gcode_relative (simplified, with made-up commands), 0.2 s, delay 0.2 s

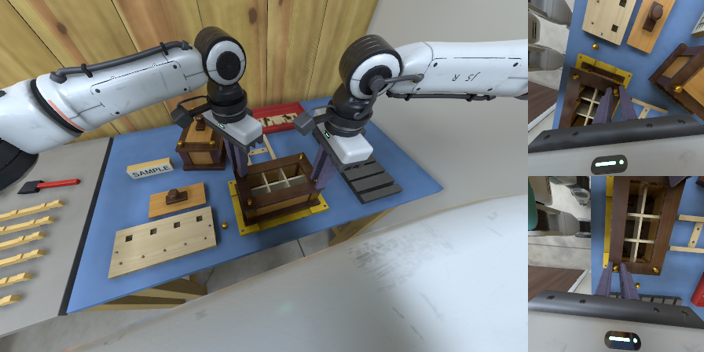R 335 -235 978, 0 0 -100, 100 -9 0, 17. L 434 -57 978, 0 0 -100, 88 47 0, 16. Base. Head -19 54. Camera 139 -24 1342, 56 -19 -81, -32 -95 0

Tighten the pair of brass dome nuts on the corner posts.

T1 G91 G1 X0.0 Y0.0 Z0.0 A0.0 B0.0 C0.0 S26.8
T2 G91 G1 X0.0 Y0.0 Z0.0 A0.0 B0.0 C-0.2 S27.3
